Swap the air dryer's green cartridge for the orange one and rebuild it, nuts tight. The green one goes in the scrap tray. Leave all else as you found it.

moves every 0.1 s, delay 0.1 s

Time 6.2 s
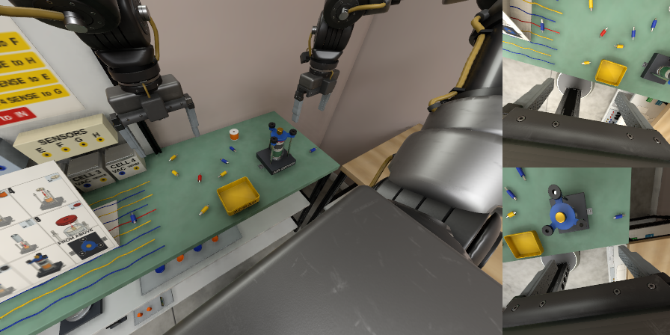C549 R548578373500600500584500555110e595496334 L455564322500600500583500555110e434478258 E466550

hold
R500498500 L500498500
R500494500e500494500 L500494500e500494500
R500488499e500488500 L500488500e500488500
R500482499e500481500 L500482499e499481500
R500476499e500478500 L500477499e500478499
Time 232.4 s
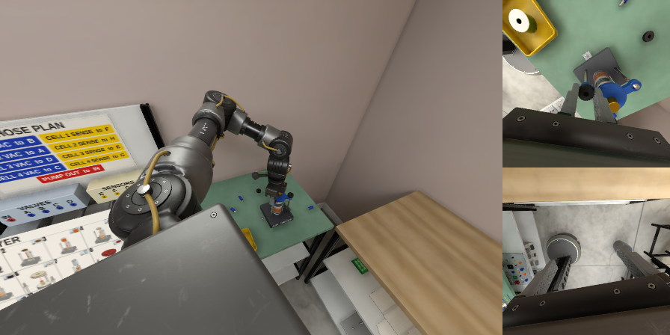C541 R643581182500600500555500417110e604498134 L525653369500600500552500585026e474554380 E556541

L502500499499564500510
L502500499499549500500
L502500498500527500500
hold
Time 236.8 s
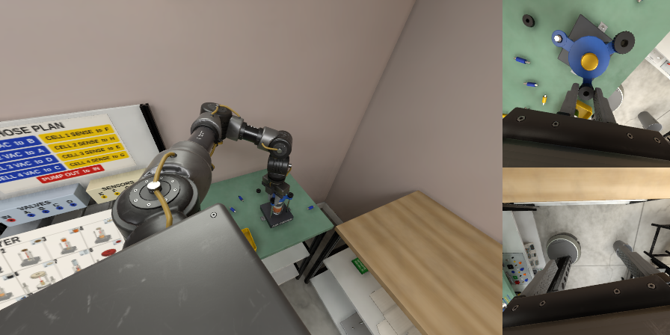C541 R643581182500600500555500417110e604498134 L526653369500600500568500427027e471562380 E556541

L500500499500524500500
L500500500500547500500
L500500500500561500500e503495500
L500500500500564500500
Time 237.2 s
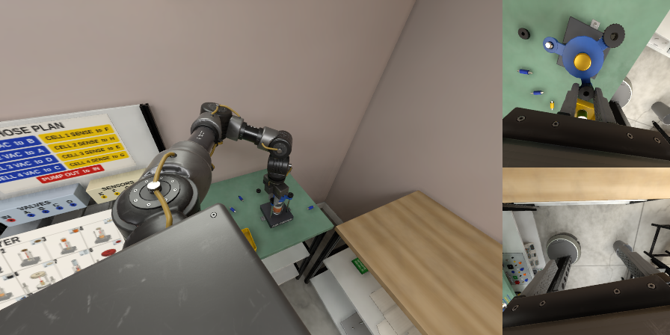C541 R643581182500600500555500417110e604498134 L525653369500600500544500410027e471562380 E556541

L500500500500565500500
L500500500500565500500
L500500500500565500500e504495500
L500500500500565500500
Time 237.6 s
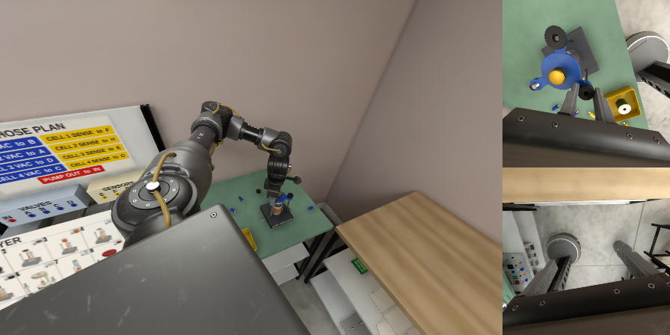C541 R643582182500600500555500417110e604499134 L526654369500600500460500408027e471561380 E556541

L500500500500564500500
L500500500500564500500
L500500500500564500500e503494501
L500500500500564500500
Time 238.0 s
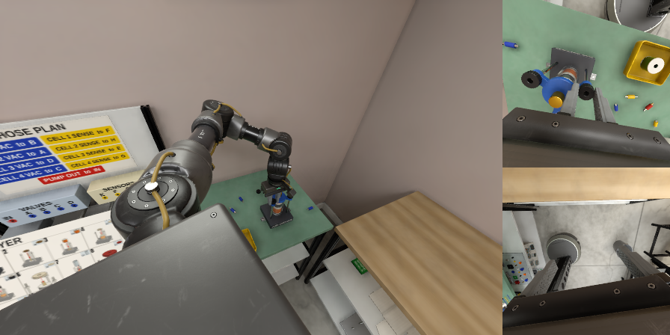C541 R643583182500600500555500417110e604499134 L525655369500600500404500472027e472560380 E556541

L500500500500565500500
L500500500500565500500
L500500500500565500500e504494500
L500500500500565500500
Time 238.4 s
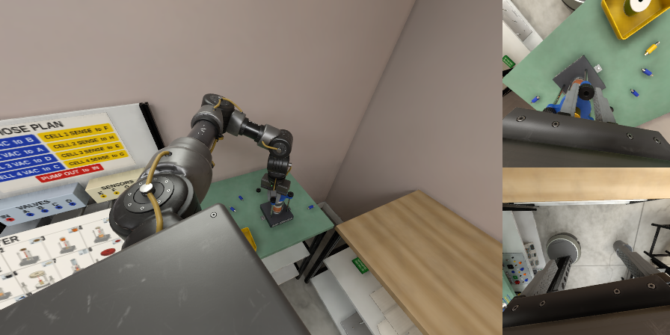C541 R643580182500600500555500417110e603498135 L525652369500600500416500555027e473556380 E556541

L500500500500565500500
L500500500500565500500
L500500500500565500500e502494501
L501500500500565500500
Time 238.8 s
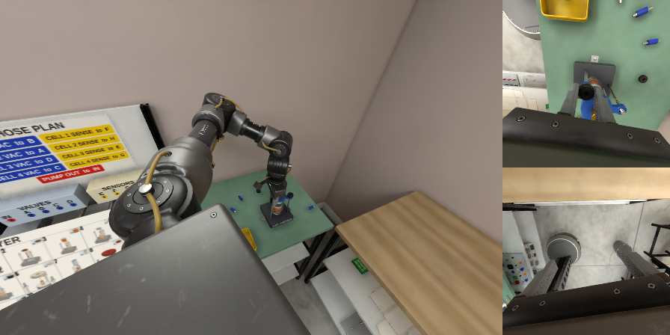C541 R643581182500600500555500417110e604498134 L525653369500600500488500599027e473555380 E556541

L501500500500565500500
L500500500500564500500e502495500
L500500500500564500500
L500500499500561500510
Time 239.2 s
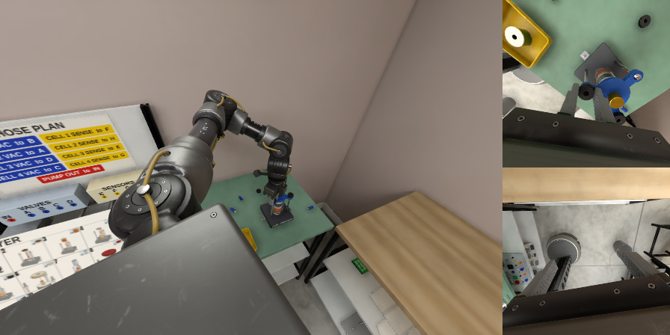C541 R643581182500600500555500417110e604499134 L526654369500600500568500573027e475553380 E556541

L500500499500541500500
hold
L500500500500503500500
hold
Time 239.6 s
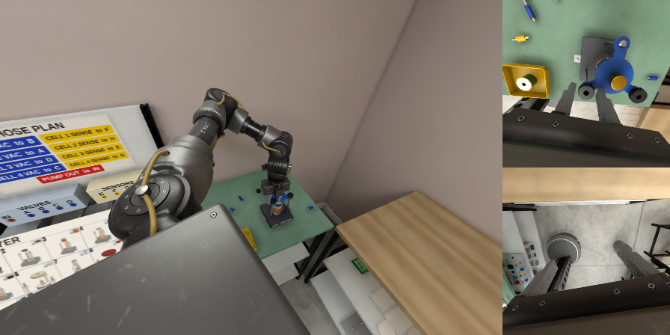C541 R643581182500600500555500417110e604499134 L525654368500600500597500524037e475552380 E556541

hold
L500500500500476500500e500499500
L500500500500452500500
L500500500500437500500
L499500500500435500500
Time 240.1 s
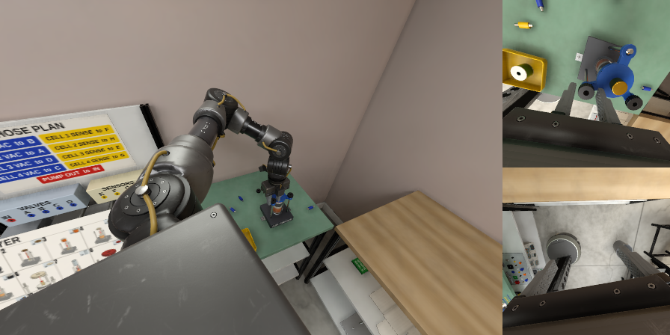C541 R643581182500600500555500417110e604499134 L526654369500600500586500551037e475553380 E556541

L499500500500435500500e497503501
L500500500500436500500
L500500500500436500500
L500500500500435500500
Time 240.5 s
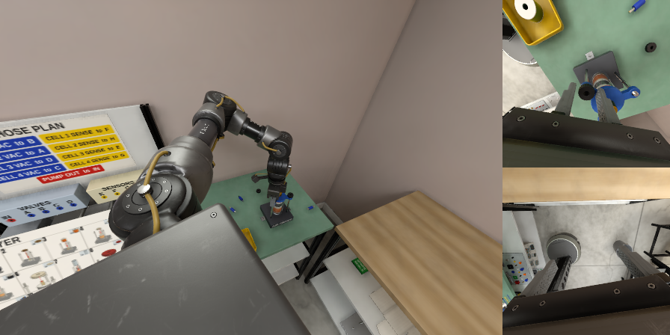C541 R643582182500600500555500417110e604499134 L526654369500600500517500599037e474555380 E556541

Re500500501 L500500500500435500500e498504500
L500500500500436500500
L500500500500436500500
L500500500500435500500
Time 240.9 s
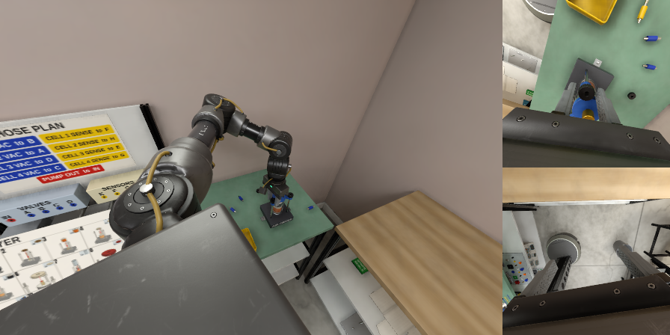C541 R643581182500600500555500417110e604498134 L526654369500600500435500576037e473556380 E556541

L500500500500435500500e500503500
L500500500500436500500
L500499500500436500500
L499500500500436501500
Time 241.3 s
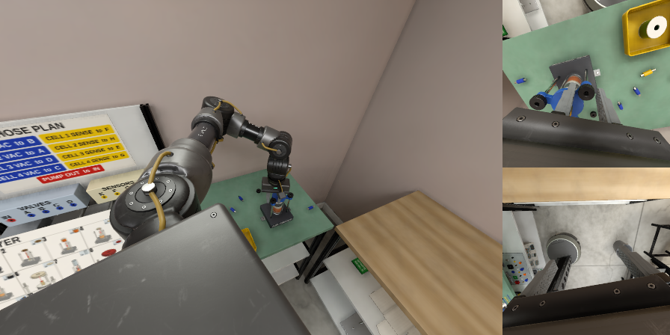C541 R643581182500600500555500417110e604498134 L526654369500600500400500500037e472558380 E556541

L500500500500435501500e500502500
L500500500500435500500
L500500500500435500500
L500500500500435500500
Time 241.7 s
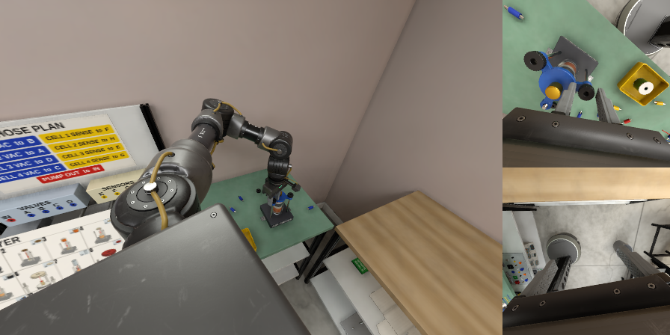C541 R643581182500600500555500417110e604498134 L526654369500600500435500424037e472560380 E556541

L500500500500436500500
L500500500500436500500e499501500
L499500500500435500500
L501499500500439500463
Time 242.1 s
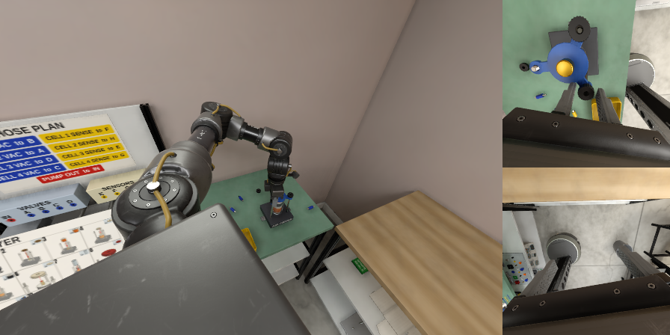C541 R643581182500600500555500417110e604498134 L525654369500600500517500401037e471562380 E556541

L500500500500460500500
L500500500500482500500
hold
L500500499500504500500
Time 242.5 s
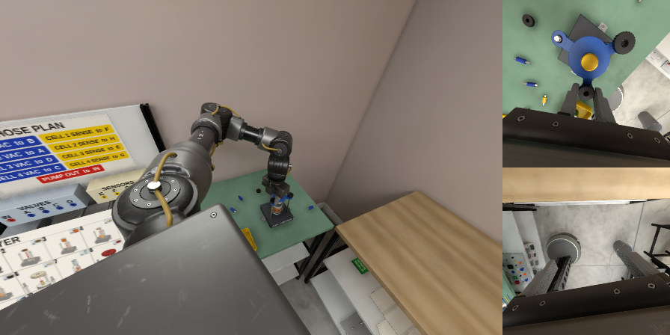C541 R643581182500600500555500417110e604498134 L526654369500600500568500427027e471563380 E556541

L500500499500525500500
L500500499500547500500
L500500499500561500500e503495500
L500500499500564500500
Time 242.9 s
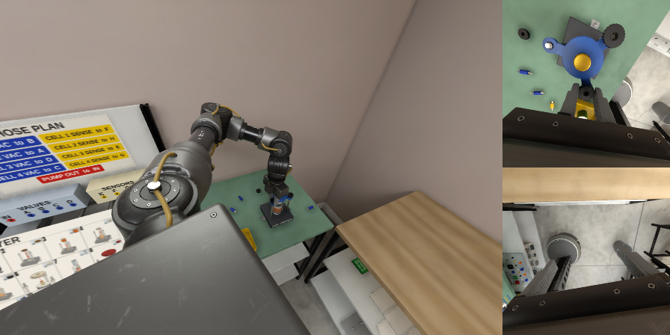C541 R643581182500600500555500417110e604498134 L526654369500600500544500410026e471562380 E556541

L500500500500565500500
L500500500500565500500
L500500500500564500500e502494501
Re499502500 L500500500500564500500
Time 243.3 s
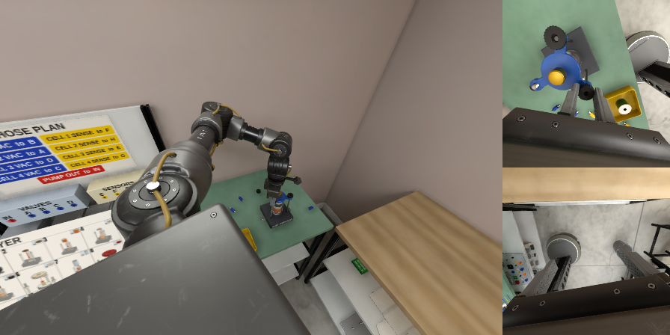C541 R643582182500600500555500417110e604499134 L526654369500600500459500409026e471562380 E556541

L500500500500564500500
L500500500500565500500
L500500500500565500500
L500500500500565500500
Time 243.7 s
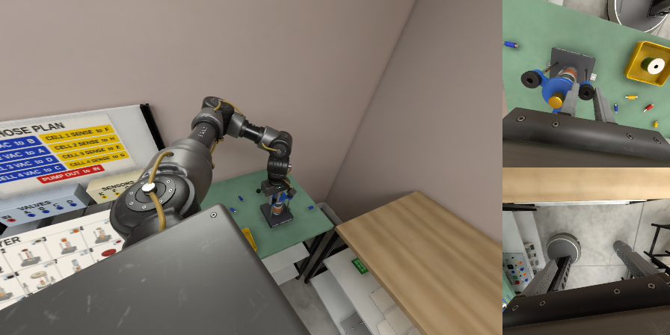C541 R643581182500600500555500417110e604499134 L526654369500600500404500471026e472558380 E556541

L500500500500565500500
L500500500500564500500
L500500500500565500500e503494500
L501500500500565500500
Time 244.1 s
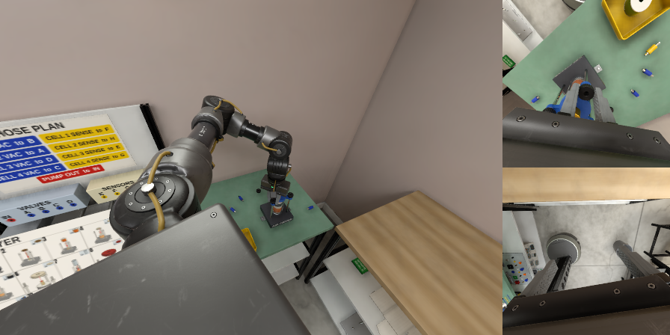C541 R643581182500600500555500417110e604499134 L525654369500600500416500555026e473557380 E556541

L501500500500564500500
L501500500500565500500
L501500500500565500500e503494501
L501500500500565500500
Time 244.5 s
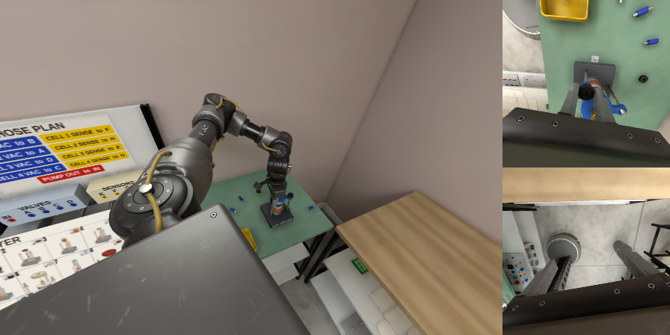C541 R643582182500600500555500417110e604499134 L526654369500600500488500599026e474556380 E556541

L501500500500565500500
L501500499500564500500
L501500499500565500500e504492500
L501500499500561500510
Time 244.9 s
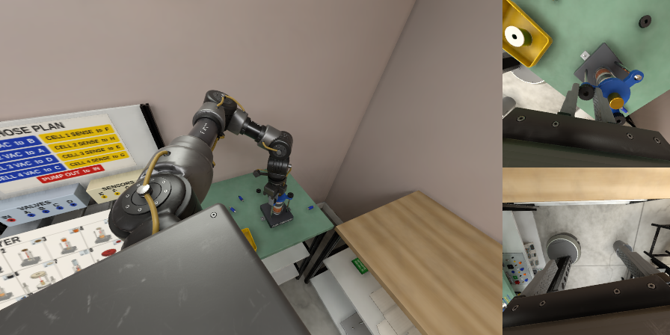C541 R643581182500600500555500417110e604499134 L526654369500600500568500573026e475554380 E556541

L500500499500541500500
L500500499500518500500
hold
hold
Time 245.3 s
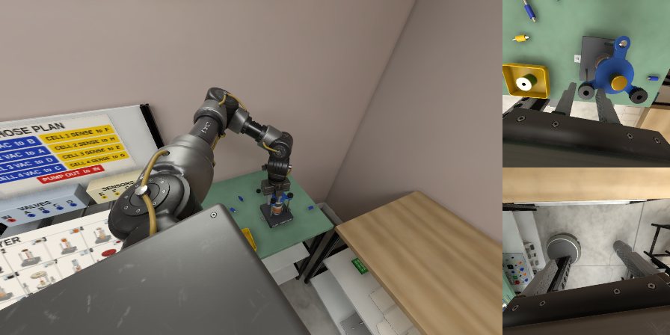C541 R643582182500600500555500417110e604499134 L525654369500600500597500524036e475552380 E556541

hold
hold
L500500500500476500500
L500500500500452500500
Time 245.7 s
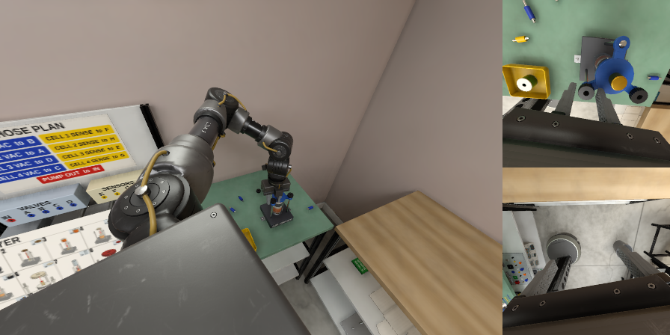C541 R643582182500600500555500417110e604499134 L526654369500600500597500524036e476552380 E556541

L500500500500437500500
L500500500500435500500e497504501
L500500500500435500500
L500500500500435500500
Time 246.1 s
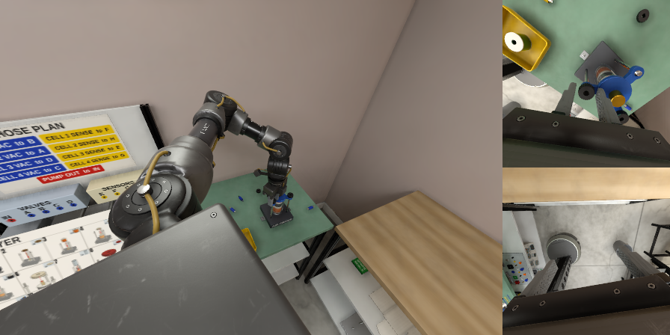C541 R643582182500600500555500417110e604499134 L525654369500600500557500582036e474554380 E556541

L499500500500436500500
L500500500500435500500e499503501
L500500500500436500500
L500500500500436500500
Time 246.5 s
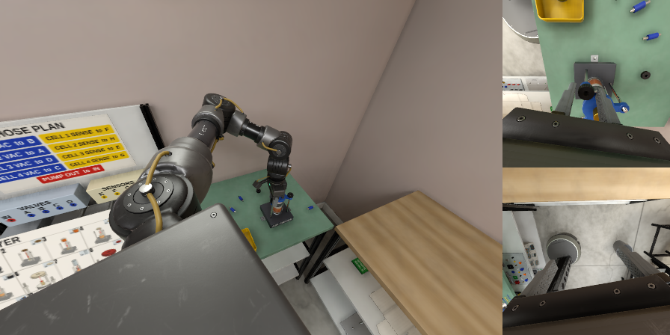C541 R643581182500600500555500417110e604499134 L525654369500600500473500596036e473556380 E556541

L500500500500435500500
L500500500500435501500e501503500
L500500500500436501500
L500500500500436500500
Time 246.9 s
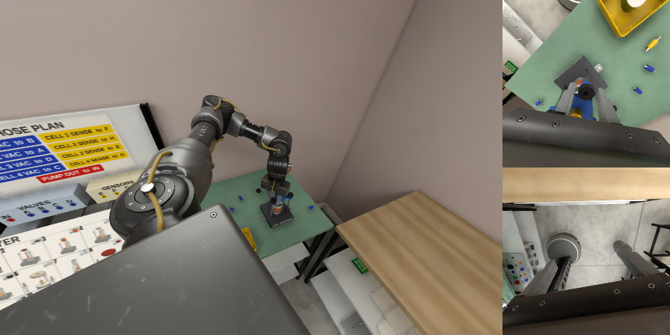C541 R643581182500600500555500417110e604498134 L526654369500600500409500541036e473557380 E556541

L500500500500436500500
L500500500500436500500e498502500
L499500500500435500500
L500500500500435500500
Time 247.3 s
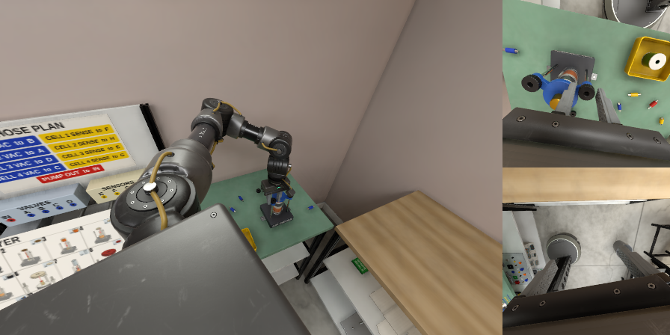C541 R643581182500600500555500417110e604499134 L526654369500600500409500458036e472559380 E556541

L500500499500435501500
L500500500500436501500
L500500500500436500500e499501500
L500500500500436500500
